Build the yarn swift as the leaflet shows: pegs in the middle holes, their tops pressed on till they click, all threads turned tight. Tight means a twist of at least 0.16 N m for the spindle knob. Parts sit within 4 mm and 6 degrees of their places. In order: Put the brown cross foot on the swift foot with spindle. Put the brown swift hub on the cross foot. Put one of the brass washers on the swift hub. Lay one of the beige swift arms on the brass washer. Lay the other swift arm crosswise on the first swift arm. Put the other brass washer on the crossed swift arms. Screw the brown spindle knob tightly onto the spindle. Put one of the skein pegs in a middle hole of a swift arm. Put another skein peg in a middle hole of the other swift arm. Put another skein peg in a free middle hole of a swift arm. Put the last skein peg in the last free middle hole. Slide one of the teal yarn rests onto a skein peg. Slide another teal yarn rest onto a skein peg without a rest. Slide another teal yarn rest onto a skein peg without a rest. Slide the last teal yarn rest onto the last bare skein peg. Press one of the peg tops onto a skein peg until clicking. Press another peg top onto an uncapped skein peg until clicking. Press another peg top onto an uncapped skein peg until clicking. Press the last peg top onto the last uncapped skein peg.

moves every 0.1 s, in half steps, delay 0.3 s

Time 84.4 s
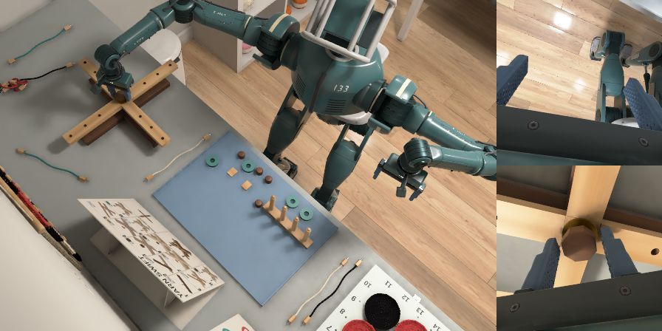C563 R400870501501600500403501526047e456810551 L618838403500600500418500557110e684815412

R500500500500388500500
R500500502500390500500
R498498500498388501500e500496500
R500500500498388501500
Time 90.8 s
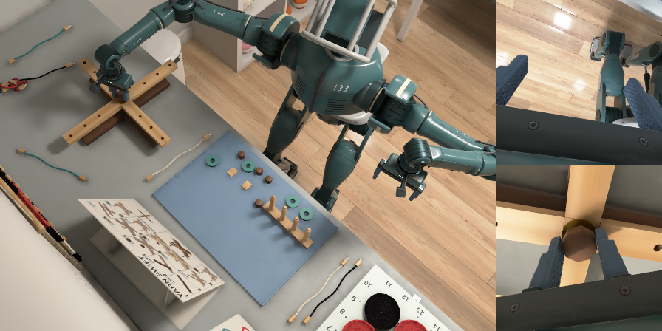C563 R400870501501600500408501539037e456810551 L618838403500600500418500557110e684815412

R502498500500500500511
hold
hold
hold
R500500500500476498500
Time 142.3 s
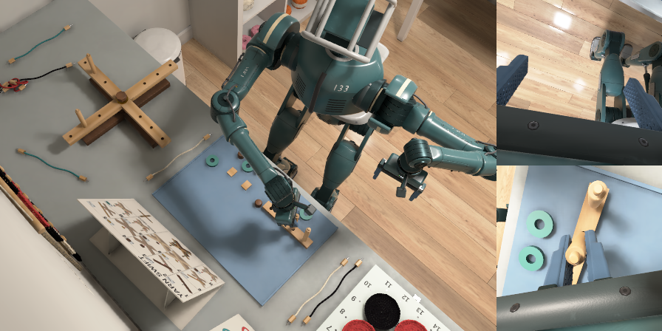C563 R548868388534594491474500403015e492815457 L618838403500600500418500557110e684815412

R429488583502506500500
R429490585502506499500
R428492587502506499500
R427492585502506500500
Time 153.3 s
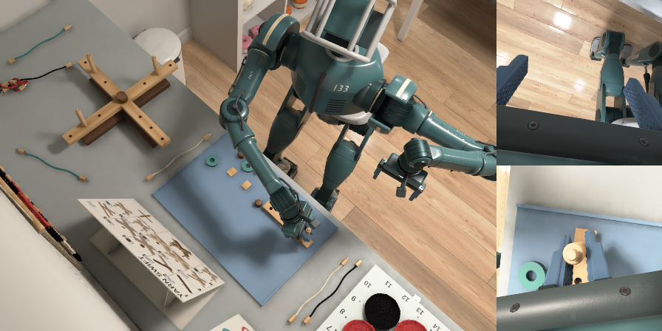C563 R559876377546587480458501409015e498820454 L618838403500600500418500557110e684815412

R460440529500504500500
R432452549500506500500
R415468559500506498500
R414482563502506499500
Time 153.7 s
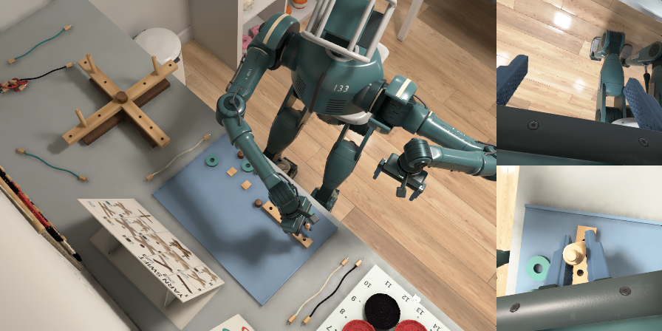C563 R557868379545587480458501409015e496817455 L618838403500600500418500557110e684815412

R414488563502506500500
R411490564500506500500
R409492566500506500500
R411490564502506500500
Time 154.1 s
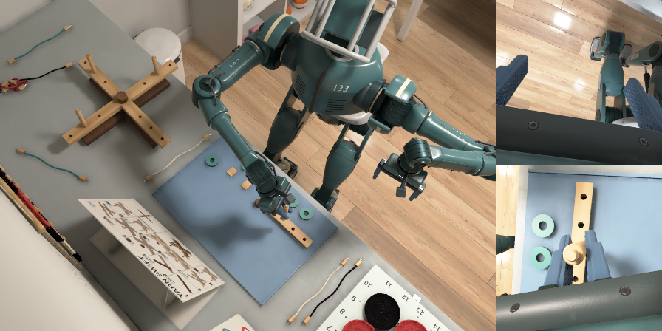C563 R539862391545587477453501412015e478811467 L618838403500600500418500557110e684815412

R412490562502508500500
R412490562500508500500
R411490564500506500500
R411490564502506500500
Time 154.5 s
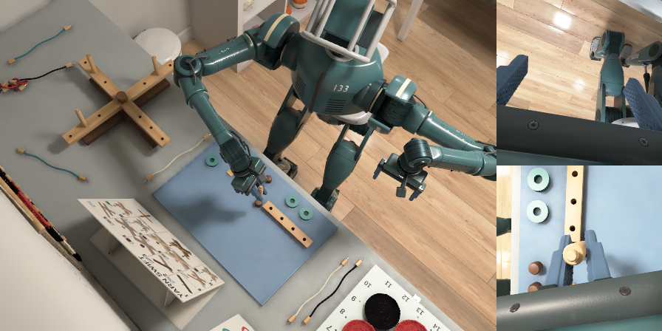C563 R519860405543587475448501414015e463810484 L618838403500600500418500557110e684815412

R411490564502506500500
R411490564502506500500
R411490564500508500500
R412490562500508500500
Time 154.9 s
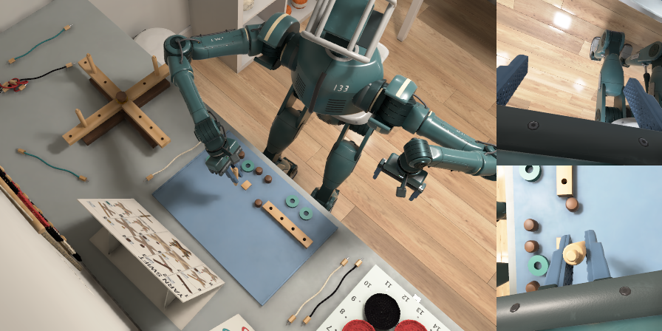C563 R500857419542587472444500417015e454810504 L618838403500600500418500557110e684815412

R412490562500508500500
R411490564502506500500
R411490564502506500500
R411490564500508500500e508496560
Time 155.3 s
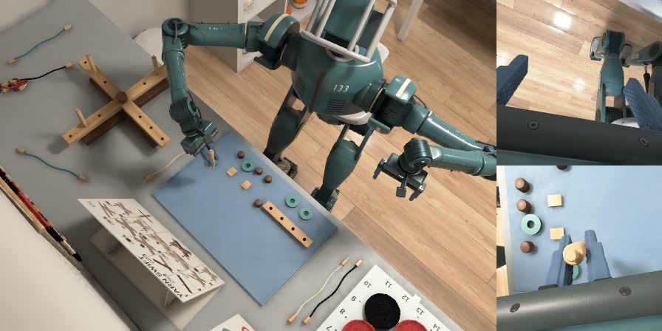C563 R481855433540586469439500421015e451812523 L618838403500600500418500557110e684815412

R412490562500508500500
R412488562500508500500
R411490564502508500500
R411492564501506502500
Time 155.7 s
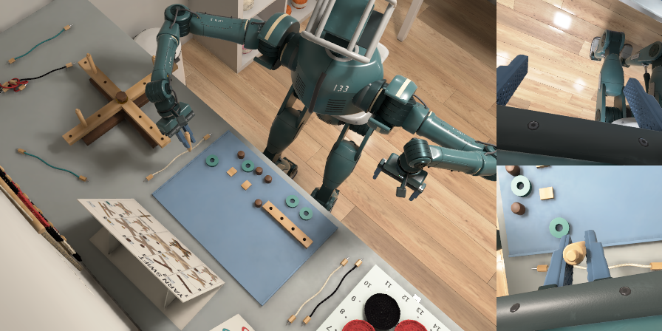C563 R462853447538586467435500424015e452812538 L618838403500600500418500557110e684815412

R412496562501506502500
R417504559500508500500
R434524547500508500500
R455538532
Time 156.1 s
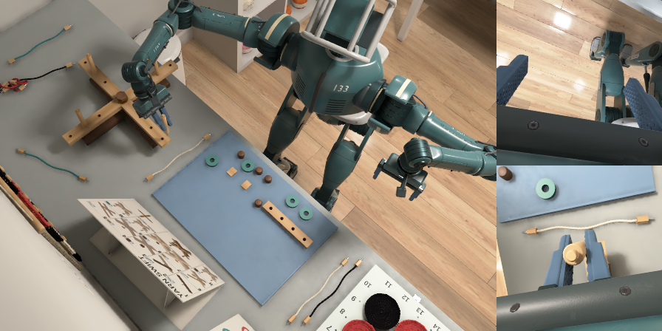C563 R443850461536587466431500428015e454813547 L618838403500600500418500557110e684815412

R478528515
R493510504
hold
R500500498500502500500
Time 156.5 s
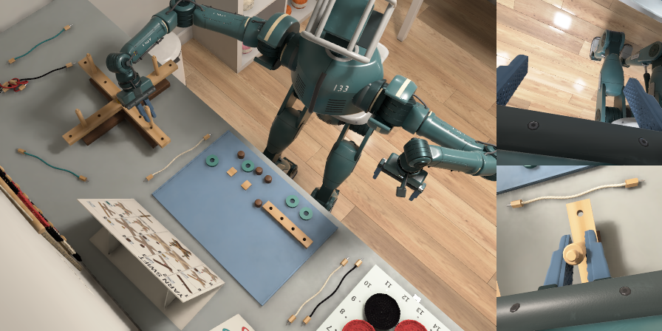C563 R430856471535587464428500430015e455815550 L618838403500600500418500557110e684815412

hold
hold
R500510502
R499522504500500502500
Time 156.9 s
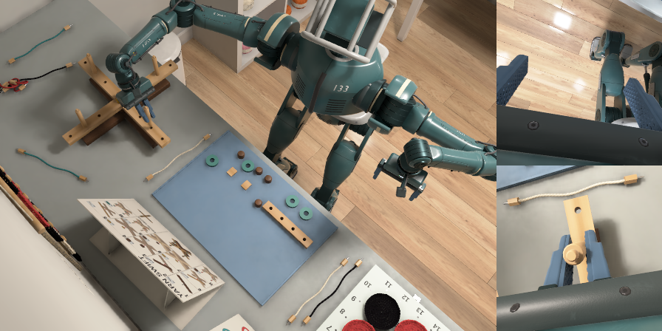C563 R429856470534587464428500431015e455815550 L618838403500600500418500557110e684815412

R500526502
R500522500
R500522500
R500522500
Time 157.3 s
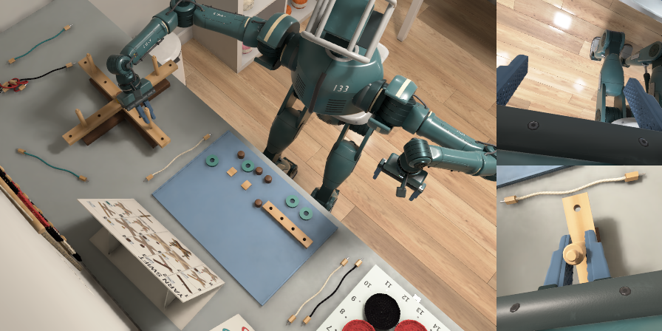C563 R429859471534587464428499431015e456816551 L618838403500600500418500557110e684815412

R500516500
hold
hold
hold
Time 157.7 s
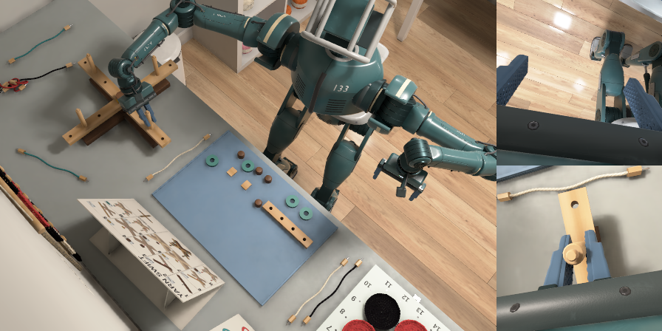C563 R429864471534587464427499431015e456817551 L618838403500600500418500557110e684815412

hold
hold
hold
hold
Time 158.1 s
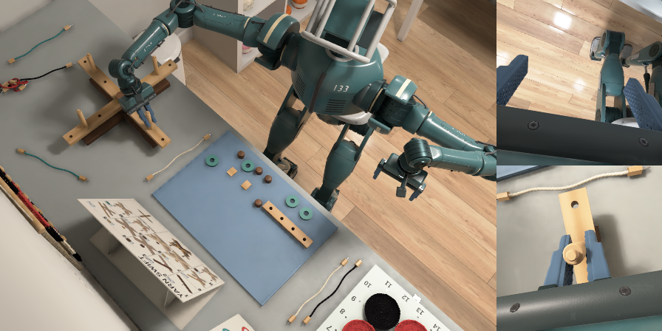C563 R429864471534587464427499431015e456817551 L618838403500600500418500557110e684815412

R500500500500500500540
R500500500500500500540
R500500500500500500540
R500500500500500500535
hold
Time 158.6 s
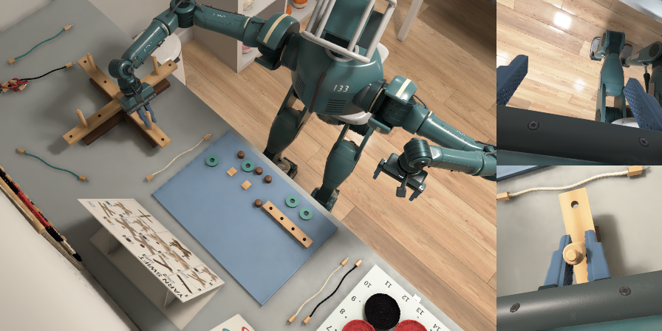C563 R429864471534587464427499431016e456817551 L618838403500600500418500557110e684815412

hold
hold
hold
R507490498501498502500
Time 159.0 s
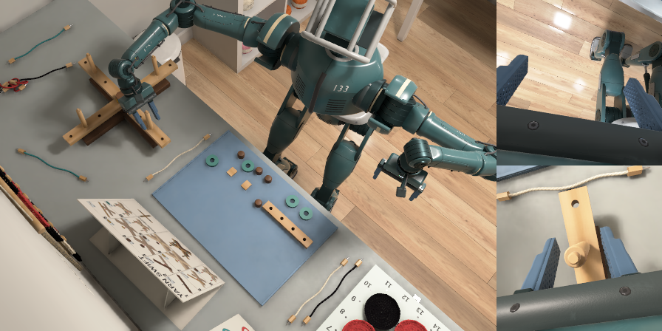C563 R429864471534587464427499431052e456817551 L618838403500600500418500557110e684815412

R518474492505494505500
R530476487510486511500
R541496486514480516500
R545514485516478518500
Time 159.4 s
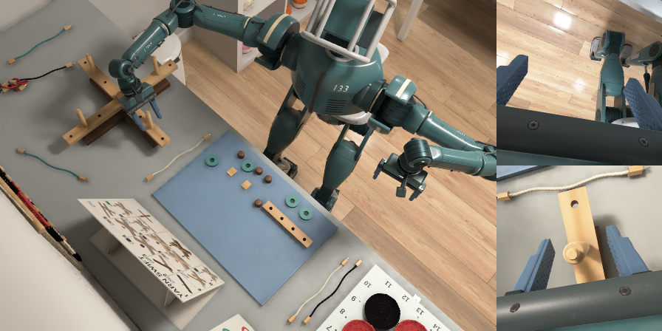C563 R430863470533588465428499430060e456816551 L618838403500600500418500557110e684815412

R546520483518478519500e494490476
R544522482515478520500e492490473
R546522483515476522500e493492471
R543524484513476522500
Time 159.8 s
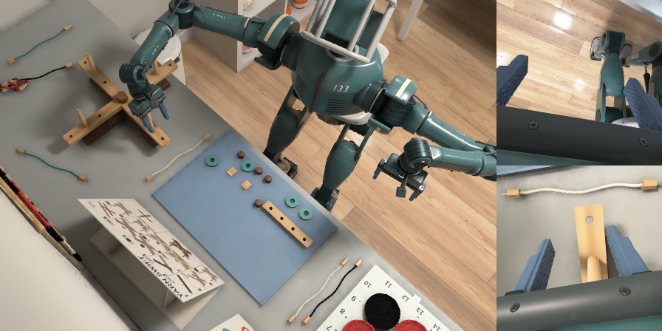C563 R438862468527593477438499422060e455816548 L618838403500600500418500557110e684815412

R544522482511476521500
R544522480511478523500
R542522482511478523500
R542522482510476525500
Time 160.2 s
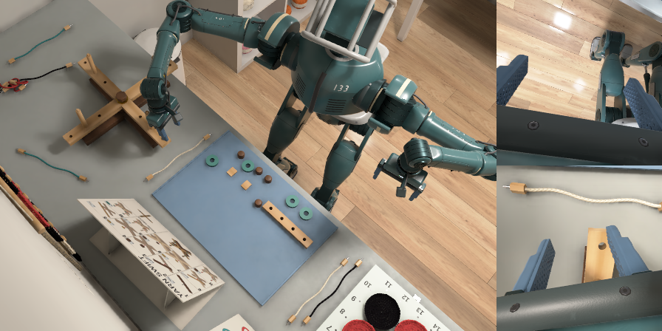C563 R449867463513599493455499411060e453814541 L618838403500600500418500557110e684815412

R542520480508478525500
R543520478506478524500
R542520480506476524500
R543520478504476526500
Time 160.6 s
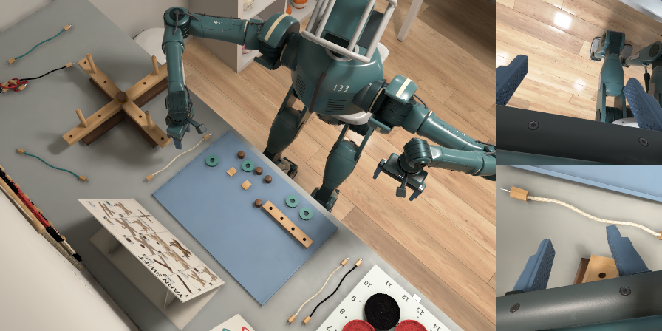C563 R457872460497600501469500405060e452813534 L618838403500600500418500557110e684815412

R541520477504478526500e503492439
R543520478502478525500
R543518476500476525500
R541518477500478523500
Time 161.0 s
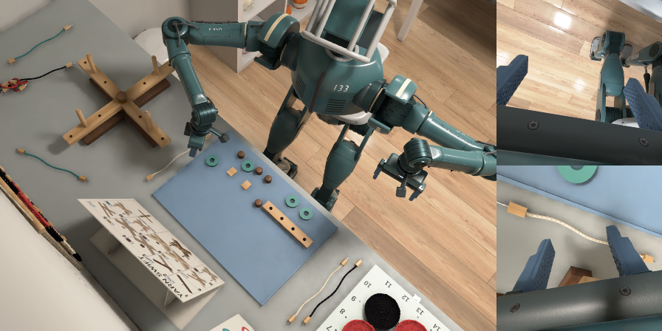C563 R466876455478597503486499401060e451813523 L618838403500600500418500557110e684815412

R534516480501480521500
R526512486500486516500
hold
hold
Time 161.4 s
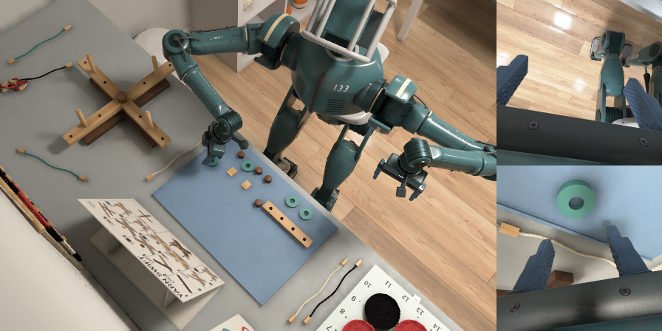C563 R476881450458591498505500400060e453813506 L618838403500600500418500557110e684815412

hold
hold
R501508502500492500500
R503518505500484500500
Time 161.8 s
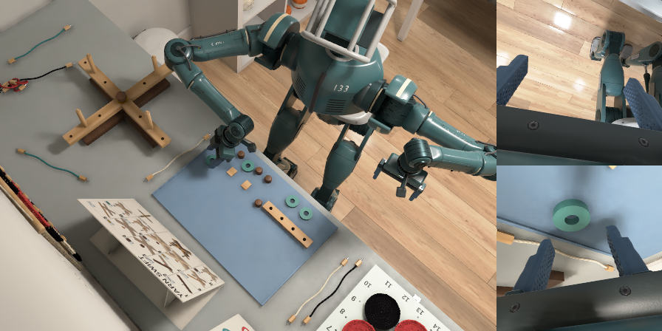C563 R479882448453588496509500400060e454814503 L618838403500600500418500557110e684815412

R503532505500486500500
R501538502500492500500
R501528502
hold
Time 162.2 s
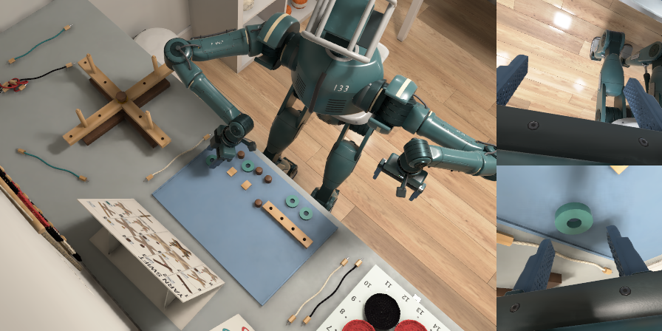C563 R479884449453588493515500401060e454814505 L618838403500600500418500557110e684815412

hold
hold
R500500500500500500473
hold
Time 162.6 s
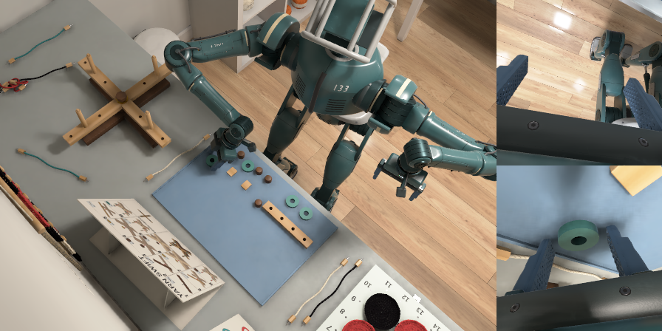C563 R479889449454588491518500402060e454817505 L618838403500600500418500557110e684815412

hold
hold
hold
hold
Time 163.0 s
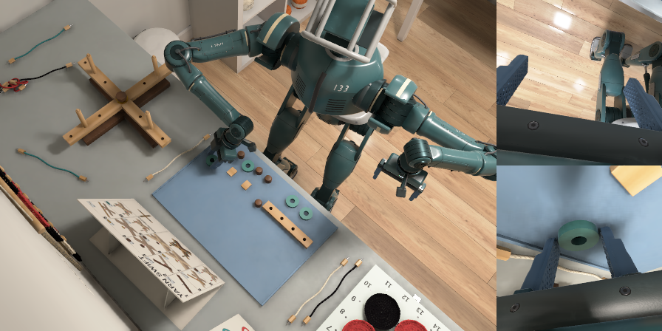C563 R479889449454588491518500402044e454817505 L618838403500600500418500557110e684815412

R500496500
R496472501
R488442505e494466525
R472424512500494500500e492456548
R456418518500490500500e490458572
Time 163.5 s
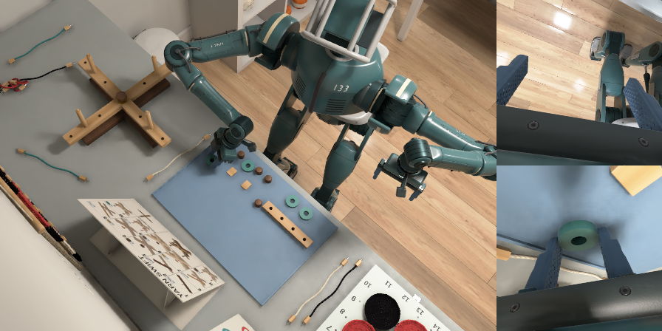C563 R479889449454588491518500402042e454817505 L618838403500600500418500557110e684815412

R442422525500488500500
R433426528500488500500
R431434530502488500500
R426438531501488502500
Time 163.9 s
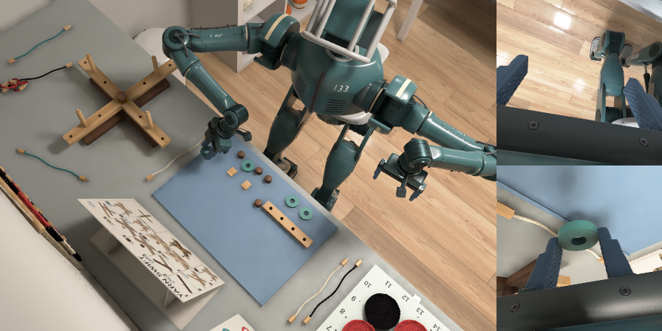C563 R473874452454588489522500403042e452809515 L618837403500600500418500557110e684815412

R424442532500488502500
R423444534500488500500
R421442534500488500500
R421444534501488502500
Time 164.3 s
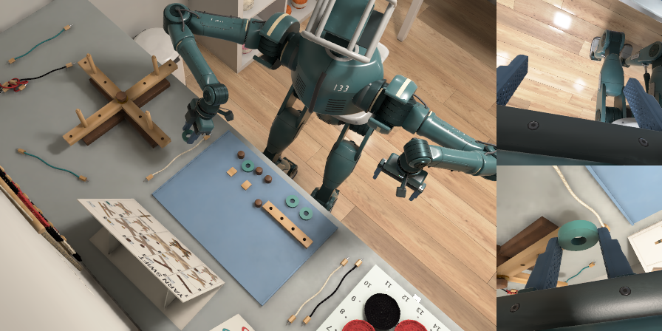C563 R458859458456588485532500405042e452807535 L618838403500600500418500557110e684815412

R421448534501486502500
R423456534500486500500
R435484529500490500500
R454510519500492502500
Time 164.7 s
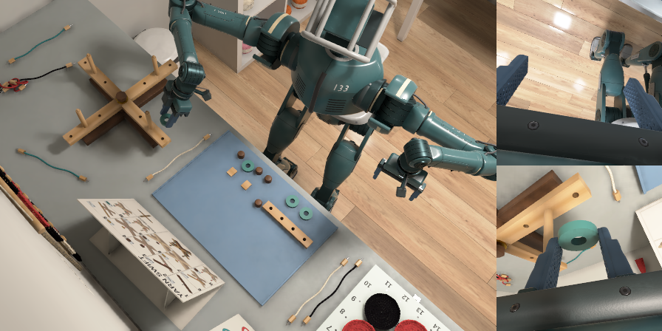C563 R441846466457588481540500408042e456809550 L618838403500600500418500557110e684815412

R475516510
R493506504500498500500
hold
hold
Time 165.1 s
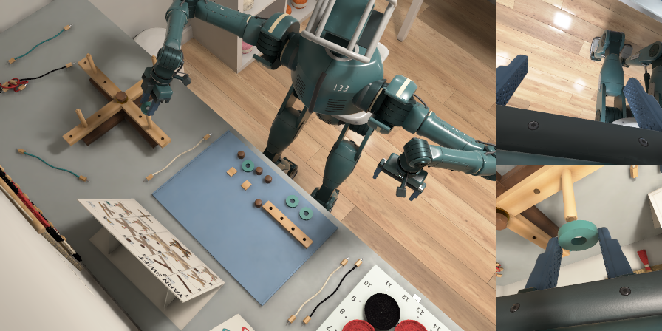C563 R427842472459588477548500412042e458812557 L618838403500600500418500557110e684815412

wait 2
R500500498
R503500497
hold
R500500500
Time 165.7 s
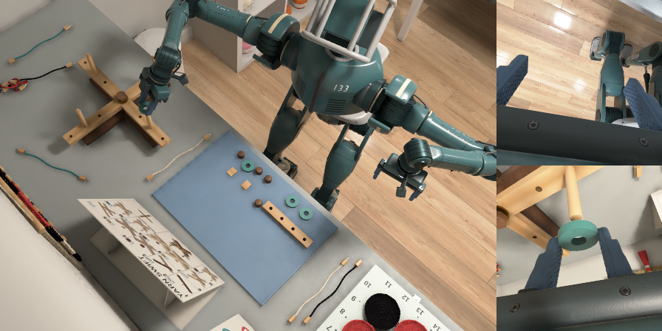C563 R427843472459588477549500413042e458812557 L618838403500600500418500557110e684815412

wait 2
R500512500502500500500
R500524502
R500530502502500500500
R500532500
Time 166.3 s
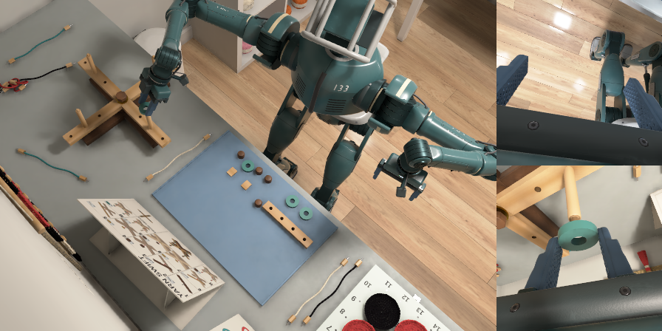C563 R427843472459588477549500413042e458812557 L618838403500600500418500557110e684815412

R500546500
R498560500
R500566500
R500564500
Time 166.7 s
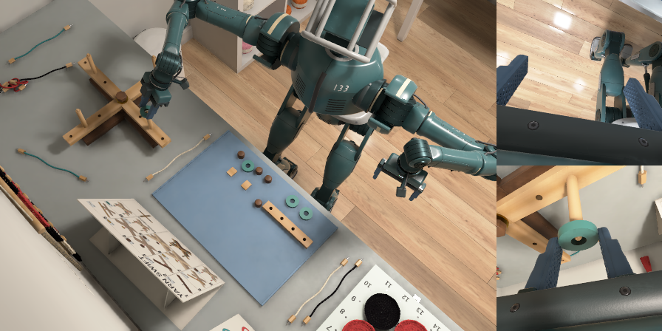C563 R427849472459588478549501413042e458813558 L618838403500600500418500557110e684815412

R500562500
R500558500
R500542500
R500528500
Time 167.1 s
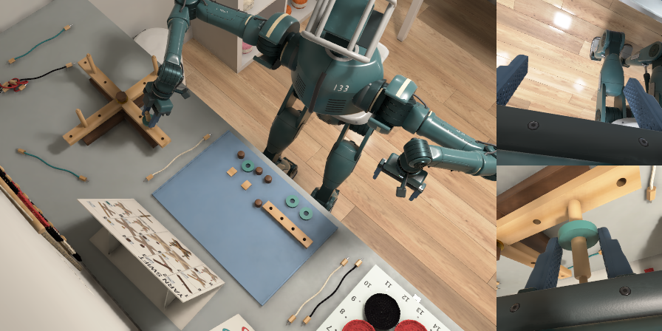C563 R427863472459588478549501413042e459815559 L618838403500600500418500557110e684815412

R500514500
hold
hold
R500500500
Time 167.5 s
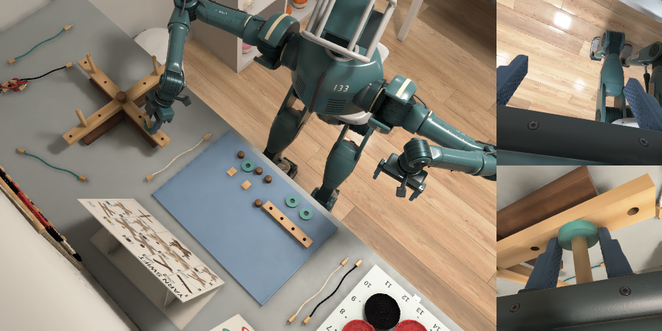C563 R426872472459588478549501413042e459817558 L618838403500600500418500557110e684815412

hold
hold
hold
R498500500
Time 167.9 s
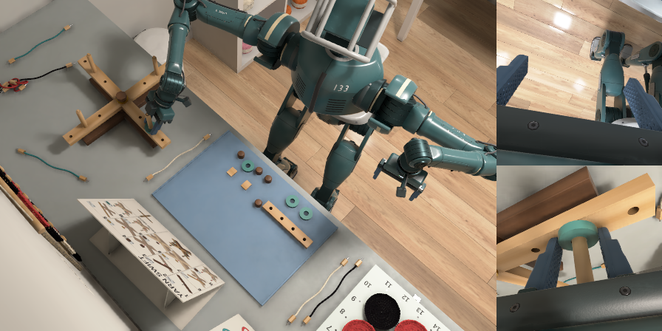C563 R427873472459588478549501413042e459817558 L618838403500600500418500557110e684815412

hold
hold
hold
hold
R500500500500500500518
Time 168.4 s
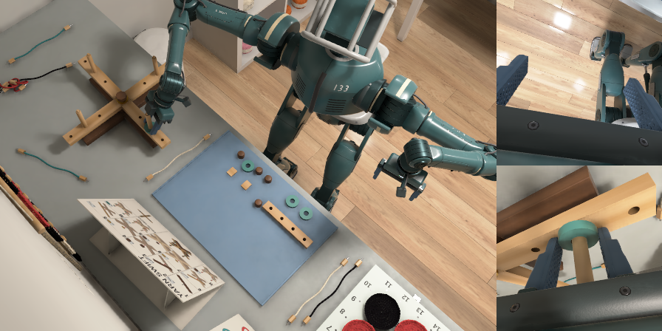C563 R426873472459588478549501413042e459817558 L618838403500600500418500557110e684815412

hold
hold
hold
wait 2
R513490499500498500500
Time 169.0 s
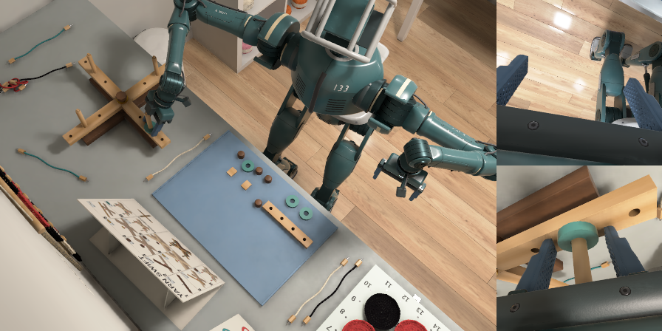C563 R426873472459588478549501413060e459817558 L618838403500600500418500557110e684815412

R536472497500494500500
R562470485500488500500
R585486466500482500500e490486481 Le500500498
R597504452500478500500e485482463
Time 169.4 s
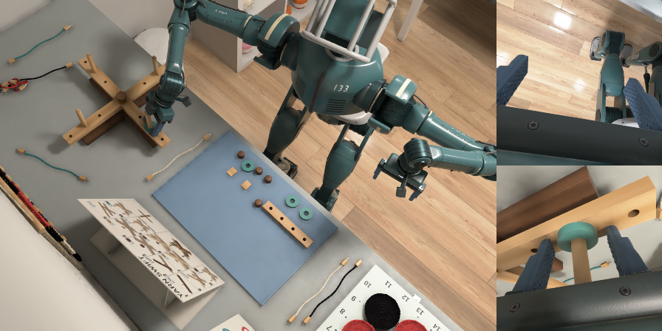C563 R427872472459588478549501413060e459817558 L618838403500600500418500557110e684815412

R598510446500478500500
R600514447500476498500
R600514447500476498500
R600512449498476500500
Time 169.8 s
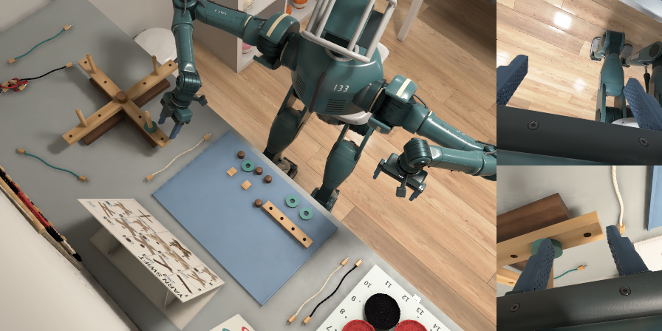C563 R444868465461588473559501420060e457814555 L618838403500600500418500557110e684815412

R600512449498476500500e486486416
R600512449500476498500e491482405
R598512448500476498500e499488397
R600514449500476500500e504494394
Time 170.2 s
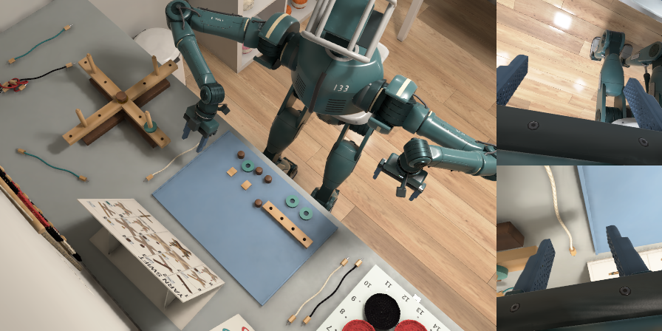C563 R469872453468588466574501433060e452811535 L618838403500600500418500557110e684815412

R602514449498476500500e513498390
R600512449498476500500e521502392
R600512449500476498500e529504394
R598512448500478498500e536506398
